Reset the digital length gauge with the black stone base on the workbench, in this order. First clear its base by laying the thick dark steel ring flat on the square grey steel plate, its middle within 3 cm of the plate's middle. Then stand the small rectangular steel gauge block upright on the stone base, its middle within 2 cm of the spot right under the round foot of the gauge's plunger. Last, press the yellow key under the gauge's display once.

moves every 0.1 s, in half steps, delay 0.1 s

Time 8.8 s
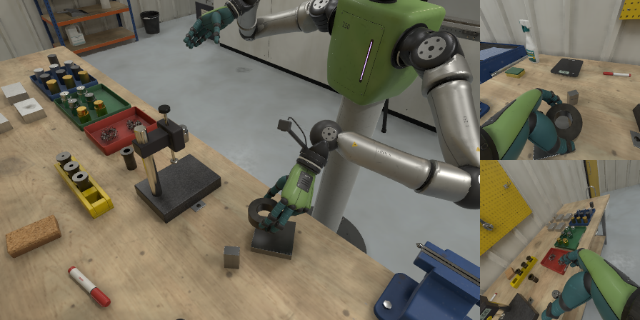C542 R464584496469553421413518546096t515488623i521606624m504606625r487607622l472604602e505605590 L513638366445583505511502599075t514498625i523408626m505408625r490458556l478458551e621615365

L522536487500492500500e525502502
L509528495
hold
L502498501
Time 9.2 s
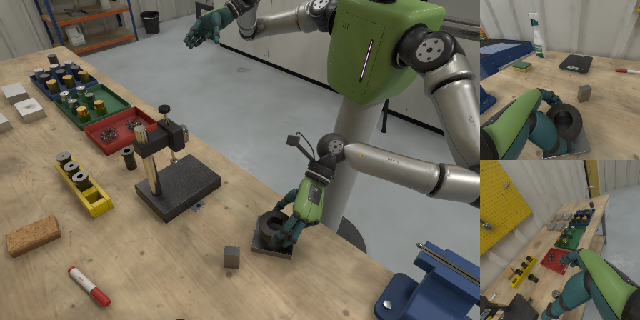C542 R464584496469553421413518546096t515488623i521606624m504606625r487607622l472604602e505605590 L517645363444583502506501600075t514498625i523408626m505408625r490458556l478458551e628615364

hold
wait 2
L500504500
L500514500
L501518503
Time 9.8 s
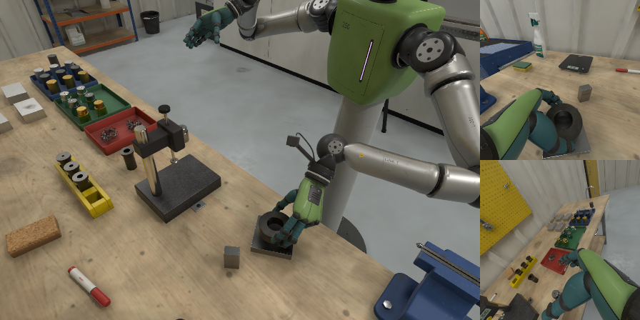C542 R464584496469553421413518546096t515488623i521606624m504606625r487607622l472604602e505605590 L517646363444583502506502600075t514498625i523408626m505408625r490458556l478458551e628615365

L501514503
L502510501
L503508499
L502504501
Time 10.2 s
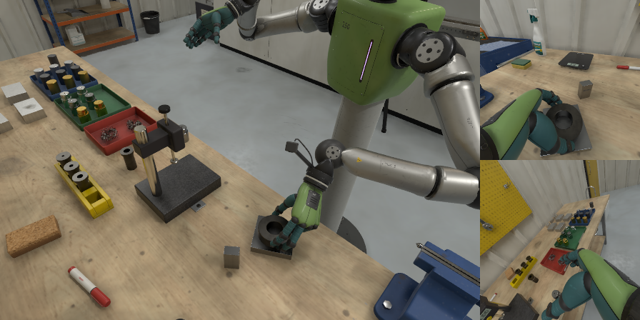C542 R464584496469553421413518546096t515488623i521606624m504606625r487607622l472604602e505605590 L517650363444583502506501600075t515498625i523408626m505408625r490458556l478458551e628617366

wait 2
L500506500t501481500i499510501m500509500
L500504500t499500500i500501500m500501500
Lt500501500i500499500m500499500
L499502502t500501500i500498500m500498500
L499500502t500501500i500498500m500498500
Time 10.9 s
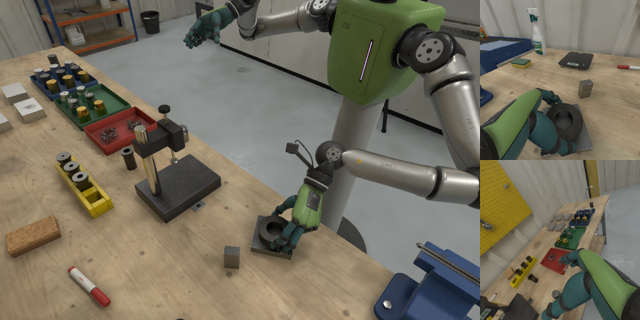C542 R464584496469553421413518546096t515488623i521606624m504606625r487607622l472604602e505605590 L517650363444583502506501600079t516500625i524406626m505406625r490458556l478458551e629617366

L500496500t500502500i500498500m500498500
L509488499t500508500i500493500m500491500r500500503l500501503
L518476499t499508499i500495500m501492500r500501503
L525462497499500502500i500496500r500502507l501502506
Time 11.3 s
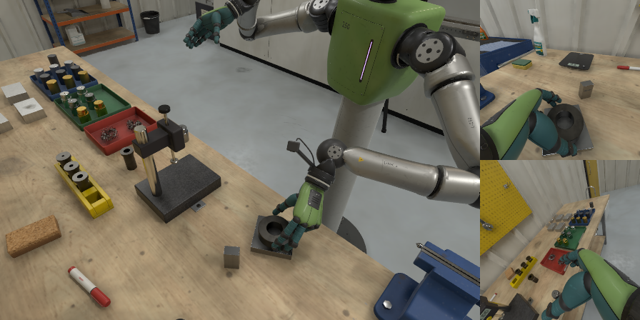C542 R464584496469553421413518546096t515488623i521606624m504606625r487607622l472604602e505605590 L519649363444583502506502600092t516506624i524399626m505400626r490458558l478459552e629616365

L525450493500500504500l500501503
L507446477502502512500t500501500r500500504l500500503e525462486
L484448459501502518500r500500502l500500502
L462468446502502522500r500500502
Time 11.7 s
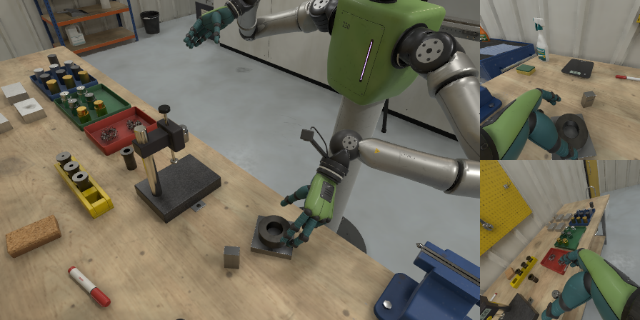C542 R464584496469553421413518546096t515488623i521606624m504606625r487607622l472604602e505605590 L521638359439579503506502600096t515510624i524397625m506397626r490460564l478460557e634610363

L447494444503504525500r500500502
L447512450502504520500l501500501
L452520459501502518500
L461520469501500513500
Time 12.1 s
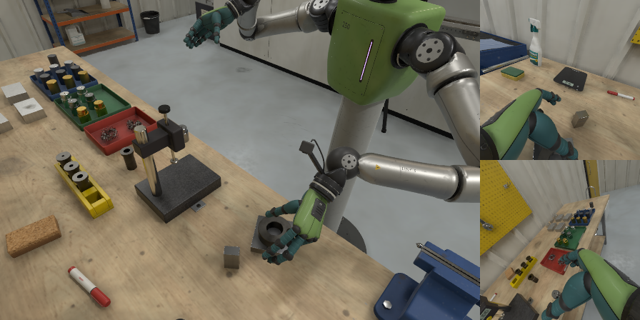C542 R464584496469553421413518546096t515488623i521606624m504606625r487607622l472604602e505605590 L510636348428569506509500600096t515509624i524397625m506397626r490460566l479460559e632611363

L470518479501500509500l500501501
L483510489500500506500e488506502
L495504496
hold
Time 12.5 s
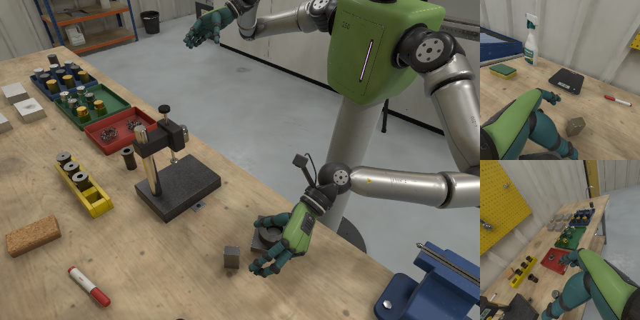C542 R464584496469553421413518546096t515488623i521606624m504606625r487607622l472604602e505605590 L504639345424564507509501600096t515509624i524397625m506397626r490460566l479461560e629615365

hold
L488510502t500496501i500503500m500502500
L478520502t500490501i500508500m500508500
L467528502t500487500i500512500m500511500
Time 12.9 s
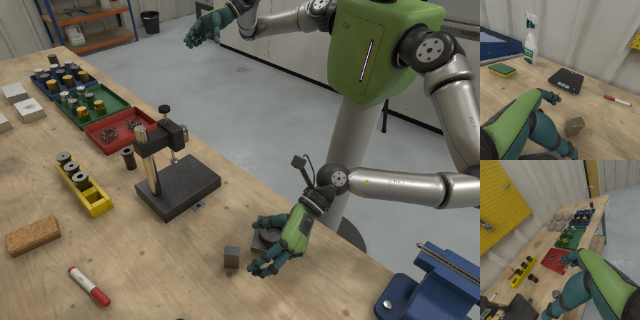C542 R464584496469553421413518546096t515488623i521606624m504606625r487607622l472604602e505605590 L502640345423564507509501600093t515507624i524400626m506398625r490460566l479461560e628616365

L462532504t500490500i500511500m500511500
L462532504t500491499i500511500m500512500
L467528502t500489500i500511500m500512500
L473522502t500488500i500511500m500512500
